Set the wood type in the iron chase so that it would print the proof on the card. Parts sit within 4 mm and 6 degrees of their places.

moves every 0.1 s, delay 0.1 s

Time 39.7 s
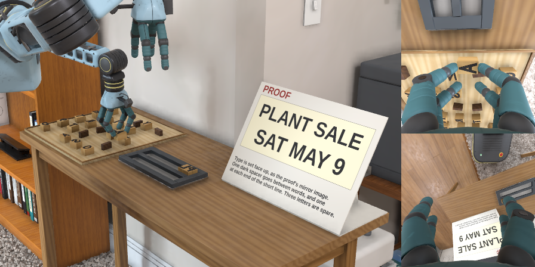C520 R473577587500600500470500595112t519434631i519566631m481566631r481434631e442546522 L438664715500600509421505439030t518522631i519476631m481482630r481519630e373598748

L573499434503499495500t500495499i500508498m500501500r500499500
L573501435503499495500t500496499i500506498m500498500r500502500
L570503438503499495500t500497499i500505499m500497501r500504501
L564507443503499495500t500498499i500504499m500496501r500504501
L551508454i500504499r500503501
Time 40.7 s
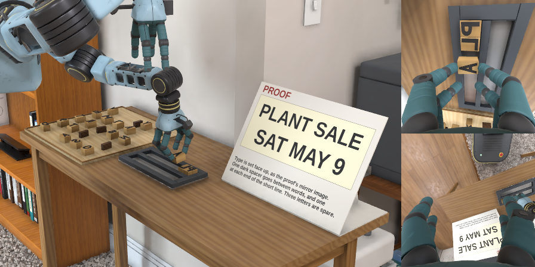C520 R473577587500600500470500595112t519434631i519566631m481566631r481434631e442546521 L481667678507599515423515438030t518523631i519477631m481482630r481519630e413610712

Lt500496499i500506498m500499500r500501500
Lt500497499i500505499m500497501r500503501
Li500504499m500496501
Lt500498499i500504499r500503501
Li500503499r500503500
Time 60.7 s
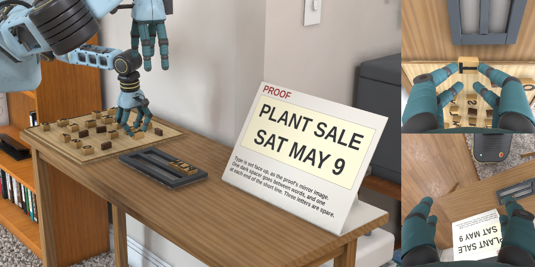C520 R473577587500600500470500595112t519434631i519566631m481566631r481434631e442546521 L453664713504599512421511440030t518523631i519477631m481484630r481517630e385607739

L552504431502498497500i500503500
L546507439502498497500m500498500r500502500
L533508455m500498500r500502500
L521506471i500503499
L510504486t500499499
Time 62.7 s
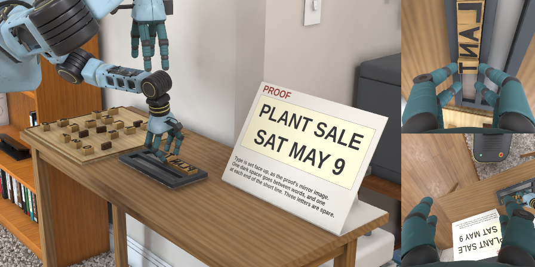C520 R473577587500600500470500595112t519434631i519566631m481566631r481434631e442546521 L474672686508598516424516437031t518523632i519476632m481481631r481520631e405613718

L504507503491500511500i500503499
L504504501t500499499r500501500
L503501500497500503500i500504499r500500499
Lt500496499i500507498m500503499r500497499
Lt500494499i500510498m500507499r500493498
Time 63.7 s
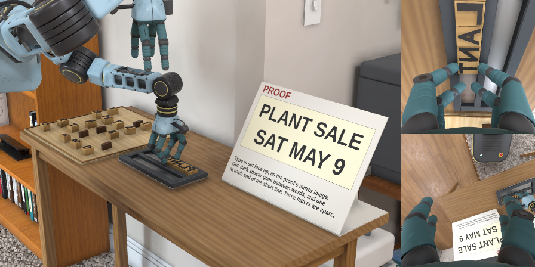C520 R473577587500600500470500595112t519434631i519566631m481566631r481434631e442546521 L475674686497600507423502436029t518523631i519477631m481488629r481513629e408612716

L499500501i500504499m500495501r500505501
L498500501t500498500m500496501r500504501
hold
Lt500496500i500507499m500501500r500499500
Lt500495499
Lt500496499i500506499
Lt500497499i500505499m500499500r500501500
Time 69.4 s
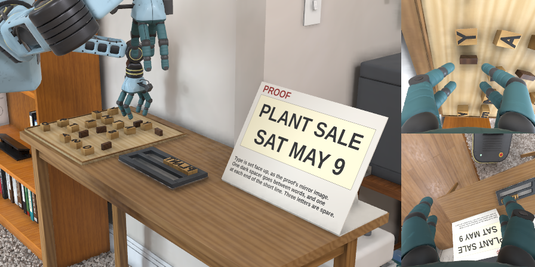C520 R473577587500600500470500595112t519434631i519566631m481566631r481434631e442546521 L443670776495600505426500433043t518529631i519470631m481471631r481529631e375595749

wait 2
L499507499
L499513499
L499516499e506504497
L499514499
hold
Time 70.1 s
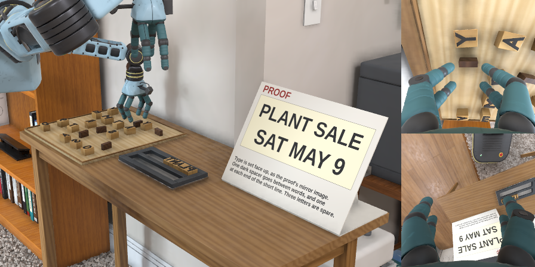C520 R473577587500600500470500595112t519434631i519566631m481566631r481434631e442546521 L443673776495600505426500432043t518529631i519470631m481471631r481529631e376597749

L499504499
hold
hold
hold
Lt500495500i500506500m500505500r500495500
hold
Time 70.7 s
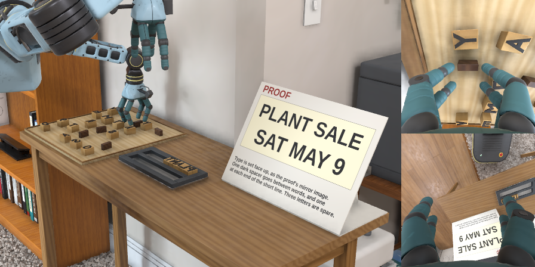C520 R473577587500600500470500595112t519434631i519566631m481566631r481434631e442546521 L443675775496600505426500432043t518529631i519470631m481471631r481529631e377597748

Lt500495500i500506500m500505500r500495500
Lt500498500i500502499m500502500r500498500
Lt500496499i500507498m500506499r500494499
Lt500493498i500511497m500510497r500490497
Lt500491497i500514496m500513496r500487496
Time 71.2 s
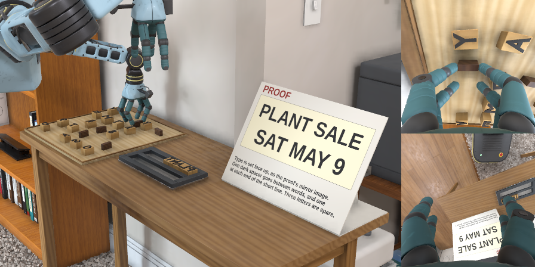C520 R473577587500600500470500595112t519434631i519566631m481566631r481434631e442546521 L443675775496600505426500432030t518523631i519477631m481479630r481520630e377597748

Lt500492498
Lt500491498i500514496m500507498r500493498
Lm500502500r500498500
L499496499t500493499i500512497m500500501r500500501
L499489499t500494499i500510498m500497502r500503502
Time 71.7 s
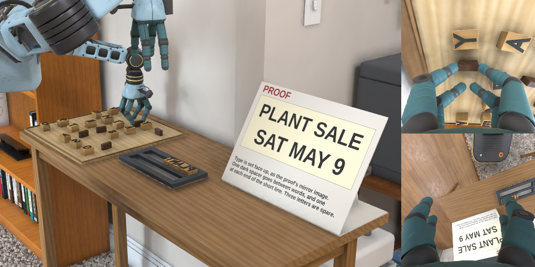C520 R473577587500600500470500595112t519434631i519566631m481566631r481434631e442546521 L443675775496600505426500432029t518522630i519477631m481489627r481511627e377597748

L501479495t500495499i500508498m500495502r500505502
L503468489501500500500t500497500i500506499m500494502r500506502
L508467474501500499500i500505499m500494502r500506502
L514475454502501498500t500498499i500504499m500495501r500505501
L520486434502501498500t500498499i500503499m500496500r500504500
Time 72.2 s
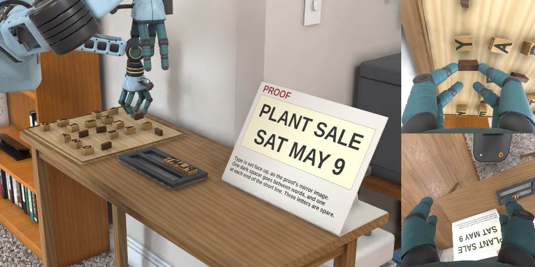C520 R473577587500600500470500595112t519434631i519566631m481566631r481434631e442546521 L445666771496600506426501433030t518523631i519477631m481483630r481517630e374594750

L524494420502502497500m500497500r500503500
L527497413502502497500t500497500i500505499m500500499r500500499
L528498410502502496500t500494499i500510498m500506499r500494499
L528499408502502496500t500491498i500514496m500510497r500491497
L528499408503502496500m500508498r500492498e535525472
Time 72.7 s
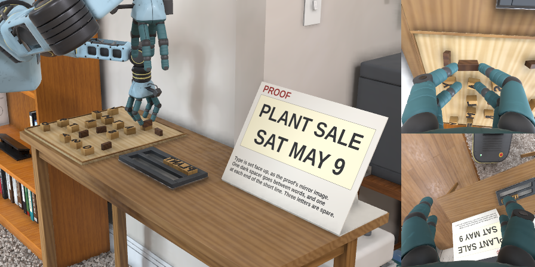C520 R473577587500600500470500595112t519434631i519566631m481566631r481434631e442546521 L455664741500600510425506434030t518523631i519477631m481482630r481517629e378599747

L528500408503502496500t500492498i500511497m500503499r500497499
L528501408502502495500t500494499i500509498m500498501r500502501
L527504412502502496500t500496499i500507499m500495502r500505502
L524508419502502496500t500497499i500506499m500494502r500506502
L519510435502502497500i500505499
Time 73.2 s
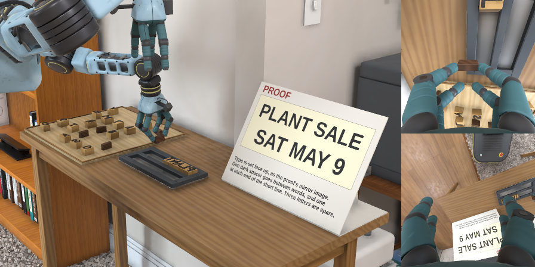C520 R473577587500600500470500595112t519434631i519566631m481566631r481434631e442546521 L466665706505599513424512437030t518523631i519477632m481485629r481515629e393609734

L513508455t500498500m500496501r500504501
L507505474500501498500i500504499m500497501
hold
L500501496
Lm500499500r500501500
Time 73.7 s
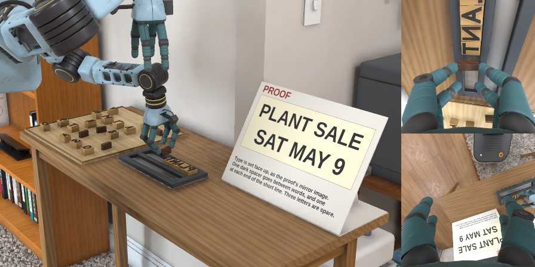C520 R473577587500600500470500595112t519434631i519566631m481566631r481434631e442546521 L471668691507599515423515438031t518524632i519477632m481480631r481519630e401613722

Li500503499m500499500
Lr500501500
Lt500498499m500499500
Li500504499
hold
L499500502t500496499i500507498m500503499r500497499
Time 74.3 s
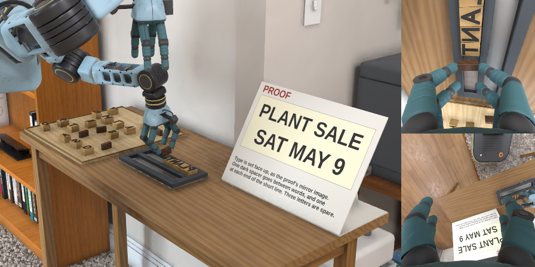C520 R473577587500600500470500595112t519434631i519566631m481566631r481434631e442546521 L471668691508599514423515438031t518523631i519476631m481479631r481520630e401613722

Lt500494499i500510498m500506499r500494499
Lt500493498i500511497m500507498r500494498
hold
Lt500495499i500508498m500501500r500499500
Lt500496499i500507498m500498500r500502501
Lt500497500i500505499m500496501r500504502
L498500500i500504499m500495501r500504501
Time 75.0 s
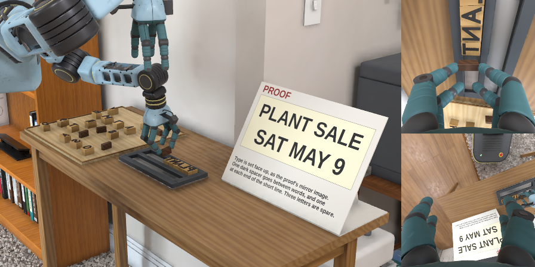C520 R473577587500600500470500595112t519434631i519566631m481566631r481434631e442546521 L471668691508599514423515438030t518523631i519477631m481485629r481515629e401613722

L499505499t500498499r500504501
L499510498501499499500i500503500m500497501
L500513498t500498499i500503499
L499512498t500496500i500507499m500502500r500498500
L497509498t500494499i500511497m500506498r500494498
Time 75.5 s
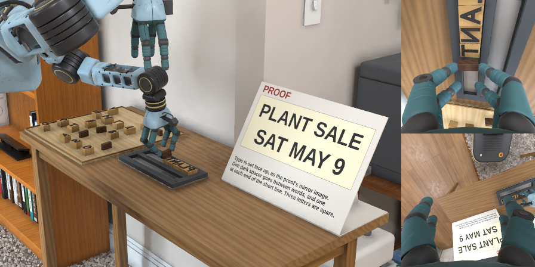C520 R473577587500600500470500595112t519434631i519566631m481566631r481434631e442546521 L471671690508598515423516438031t518523631i519476632m481480631r481520631e401614721

L496505497499500501500t500493498
L498505499494500506500t500494499i500509498m500503499r500497499
L502505502490500512500t500496499i500507498m500499500r500501500
L504505502490500511500t500497499i500506498m500497501r500503501
L504503500t500498499m500496501r500504501
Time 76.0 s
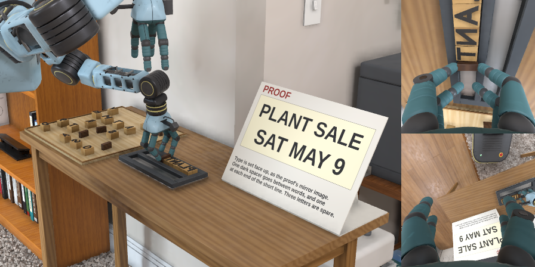C520 R473577587500600500470500595112t519434631i519566631m481566631r481434631e442546521 L471674690501600510423507437030t518522631i519476632m481484629r481516629e403614719

L502501500497500503500t500498500i500505499m500496501r500504501
hold
Lt500496499i500507498m500501500r500499500
Li500508498
hold
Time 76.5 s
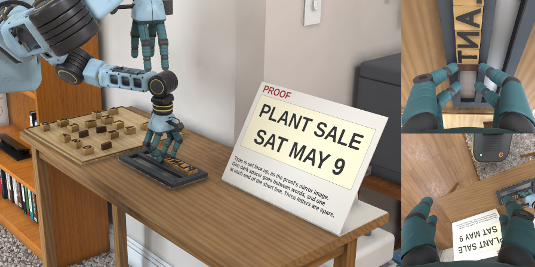C520 R473577587500600500470500595112t519434631i519566631m481566631r481434631e442546521 L472674690497600505423501437030t518523631i519477631m481482630r481518630e404614719

Li500507499
Lt500497499i500505499
L499499500499500499500t500499500i500502500
L499500500t500501500i500499500m500498500r500502500
L499500500498500498500t500503500i500497500m500496500r500504500
L499500501497500498500t500505500i500495500m500494500r500506500
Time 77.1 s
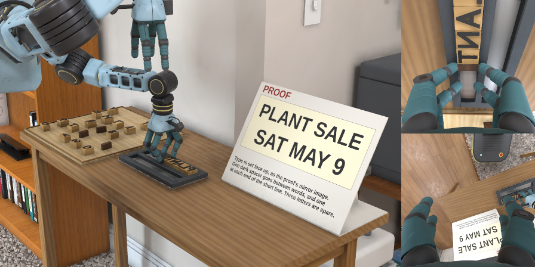C520 R473577587500600500470500595112t519434631i519566631m481566631r481434631e442546521 L472674690497600505423501437032t518524631i519476632m481481630r481518630e404614719

L499498501t500506500i500494500m500491501r500509501
L499496501t500504500i500496500m500492501r500508501
L498490501r500506501e501496506
L496483503
L489477512m500498500r500502500
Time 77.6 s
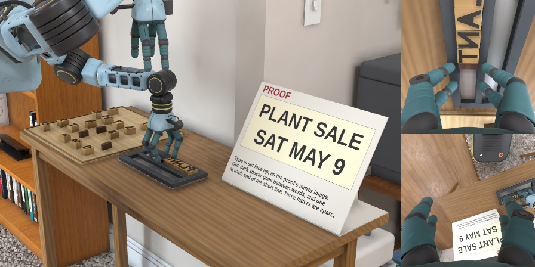C520 R473577587500600500470500595112t519434631i519566631m481566631r481434631e442546521 L472673690499600502423501437043t518530631i519470632m481472631r481527631e403614720

L480476523500499500500
L467482539501498501500
L456489553501497501500
L448496562501496502500
L444498568501496502500
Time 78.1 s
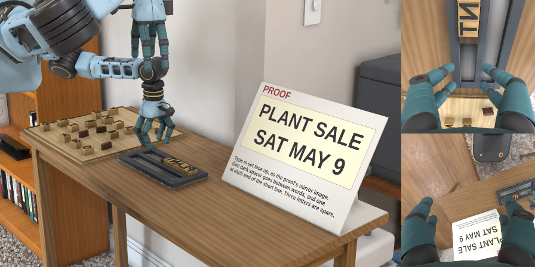C520 R473577587500600500470500595112t519434631i519566631m481566631r481434631e442546521 L464666699499600503424501435043t518530631i519470632m481471631r481529631e395612730

L442499569501496502500
L441500570501496502500
L441501570501496502500e443455537
L442503569501496502500
L446506564501496502500
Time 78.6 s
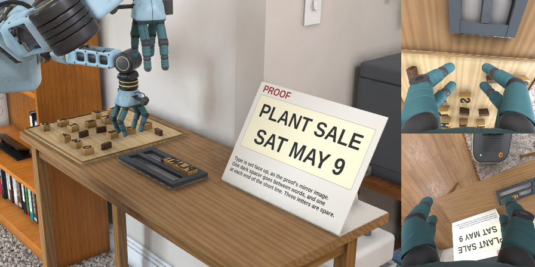C520 R473577587500600500470500595112t519434631i519566631m481566631r481434631e442546521 L440666728497600504428501431043t518530631i519470632m481471631r481529631e367597749

L453510556501496502500
L465510541
L477508527
L488504514
hold
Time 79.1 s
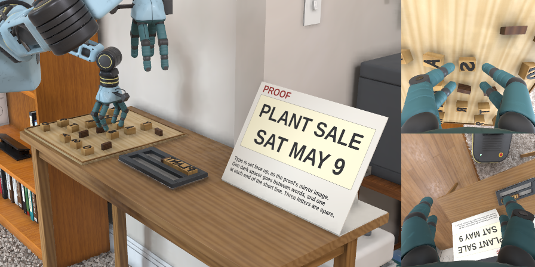C520 R473577587500600500470500595112t519434631i519566631m481566631r481434631e442546521 L425669745496600504431500428043t518530631i519470632m481471631r481529631e358585753

hold
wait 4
L499499499
L499499498
hold
hold
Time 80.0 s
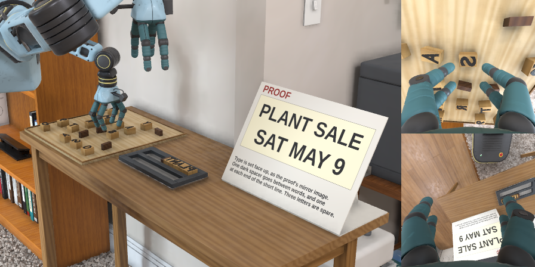C520 R473577587500600500470500595112t519434631i519566631m481566631r481434631e442546521 L424670747495600504431500428043t518530631i519470632m481471631r481529631e357584754

hold
L500507499
L501513498
L501515498
L500513499
hold
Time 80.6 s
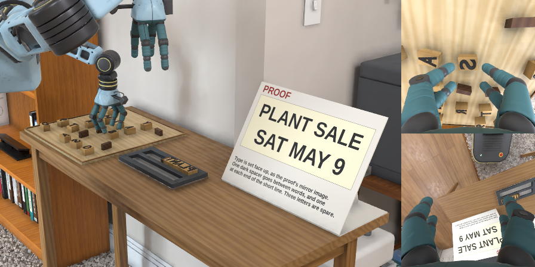C520 R473577587500600500470500595112t519434631i519566631m481566631r481434631e442546521 L424673746495600504431500428043t518530631i519470632m481471631r481529631e358587753

hold
hold
hold
Lt500495500i500506499m500505500r500495500
hold
Lt500495500r500495500
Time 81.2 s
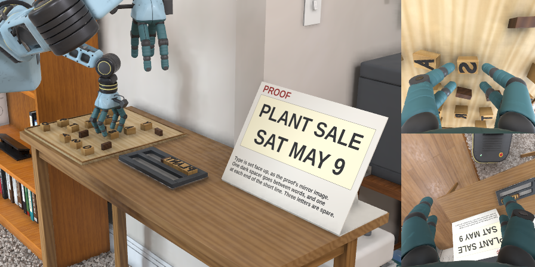C520 R473577587500600500470500595112t519434631i519566631m481566631r481434631e442546521 L424675746495600504431500428039t518528631i519472631m481472631r481527631e358588752

Lt500495500i500504500m500505500r500495500
Lt500497499i500504499m500504499r500496499
Lt500494499i500510498m500509498r500491498
Lt500492497i500514496m500512496r500488496
Lm500510497
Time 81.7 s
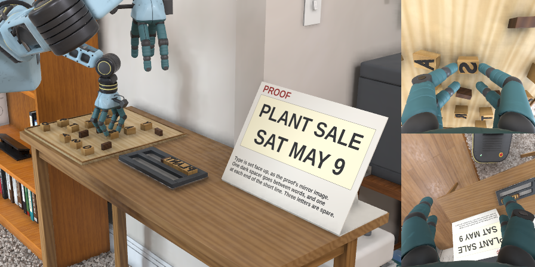C520 R473577587500600500470500595112t519434631i519566631m481566631r481434631e442546521 L424675746495600504431500428031t518523631i519476631m481479630r481521630e358588752

Lt500491498i500514496m500508498r500493498
L500493499i500513497m500502500r500498500
L500486498t500493499i500511497m500500501r500501501
L504474494501500500500t500494499i500509498m500496502r500503502
L510468487501501499500t500496499i500507498m500495502r500505502
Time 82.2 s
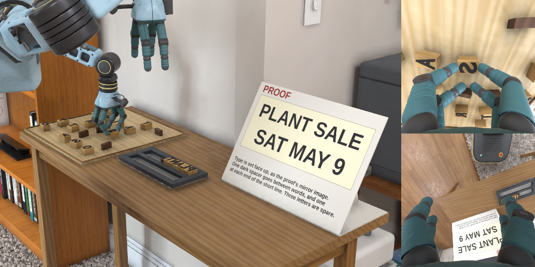C520 R473577587500600500470500595112t519434631i519566631m481566631r481434631e442546521 L424672746495600504431500428029t518523631i519477631m481488628r481512628e358586753

L522471472502502498500t500497500i500506499m500494502r500506502
L533481458502503498500i500505499m500494501r500506501
L543491445503503497500t500498499i500504499
L550496438503504496500t500498499i500503499m500496500r500504500
L553498434504504495500m500497501r500503501
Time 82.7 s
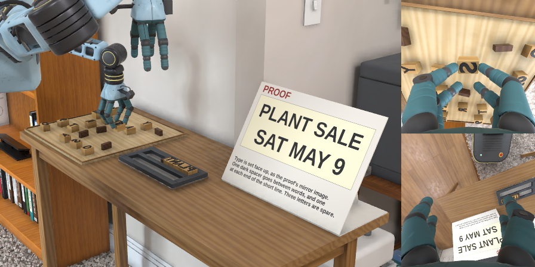C520 R473577587500600500470500595112t519434631i519566631m481566631r481434631e442546521 L433664736497600507429503430030t518523631i519477631m481481630r481518630e363592751

L555499432504505495500t500496499i500506499m500501500r500499500
L555500431504505495500t500493498i500512497m500507498r500493498
L554501432504505495500t500492498i500513496m500509497r500491497
L550505436503505495500m500507498r500493498e555520457
L544508444503504495500t500493499i500511497m500502500r500498500e547513460
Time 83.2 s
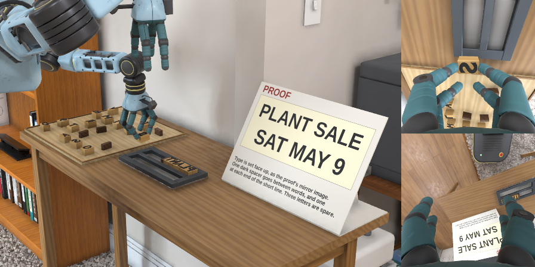C520 R473577587500600500470500595112t519434631i519566631m481566631r481434631e442546521 L455665711503599512425510434029t518523631i519477631m481484629r481515629e384610737

L532508459t500494499i500509498m500499501r500501501
L520507474501502497500t500495499i500507498m500496501r500504501
L509504487t500496499i500505498m500495501r500505501
Lt500497499i500505499m500495501r500505501
Lt500498499i500504499m500496501r500504501
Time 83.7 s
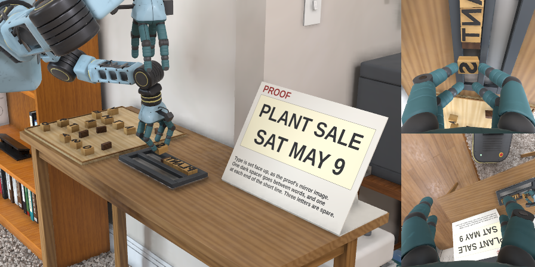C520 R473577587500600500470500595112t519434631i519566631m481566631r481434631e442546521 L468667695507599515423515438030t518523631i519477631m481484629r481515629e397613725

Li500505499
L499500500t500496499i500508498m500501500r500499500
Lt500493499i500511497m500505499r500495499
L499501500t500492498i500513496m500508498r500492498
L500505499501500499500m500506498r500494498
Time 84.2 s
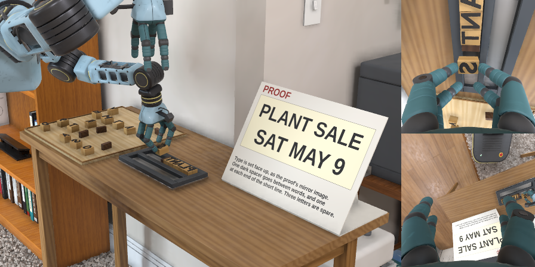C520 R473577587500600500470500595112t519434631i519566631m481566631r481434631e442546521 L468667694508599514423515438029t518523631i519477631m481483630r481516629e398614725

L501510498t500494499i500510498m500501500r500499500
L501513498501499499500t500496499i500508498m500497501r500503501
L500513498t500497500i500506499m500495502r500505502
L497509498i500505499m500494502r500506502
L496506497499500500500t500498499i500504499m500495501
